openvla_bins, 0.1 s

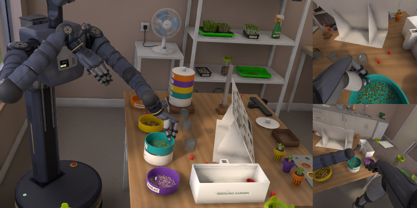R -241 -118 1382, 12 73 68, 82 31 -48, 96, tips 15 -12 123, 21 106 124, 4 106 125, -13 107 122, -28 104 102. L 68 159 1501, 4 100 7, -84 7 -53, 0, tips 15 -40 124, 21 -52 126, 4 -51 124, -12 -47 121, -27 -49 110. Base. Camera 885, 8 -89 -44

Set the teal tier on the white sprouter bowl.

128 128 128 128 128 128 255 128 128 128 128 128 128 128 128 128 128 128 128 128 128 128 128 130 129 128 128 128 0 128 128 128 128 128 128 128 128 128 128 128 128 128 128 128 128 128 128
